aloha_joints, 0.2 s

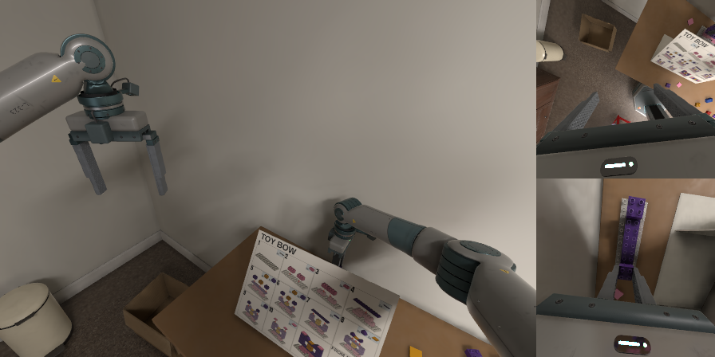R joints 69 22 -84 52 -104 77 -25, 754 -236 843, -1 0 -100, -82 57 1, 30. L joints 98 47 -70 96 -81 115 -128, 599 314 1278, 0 0 -100, 0 -100 0, 128. Torso joints 818. Base. Camera 148 3 1568, 86 1 -50, 2 -100 0
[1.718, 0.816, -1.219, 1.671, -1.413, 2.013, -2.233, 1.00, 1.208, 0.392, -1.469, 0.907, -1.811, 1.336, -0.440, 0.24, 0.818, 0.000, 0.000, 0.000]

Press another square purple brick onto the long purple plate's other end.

[1.718, 0.816, -1.218, 1.671, -1.413, 2.013, -2.234, 1.00, 1.202, 0.391, -1.470, 0.902, -1.815, 1.325, -0.442, 0.00, 0.818, 0.000, 0.000, 0.000]
